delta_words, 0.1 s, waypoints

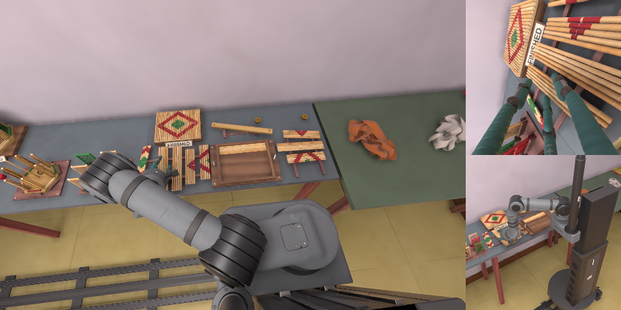R -311 835 414, -11 63 77, 90 38 -19, 50. Base. Head -6 61. Camera 871, 0 87 49, 100 0 0

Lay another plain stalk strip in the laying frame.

R up 10 close 5 B500500500 E498499
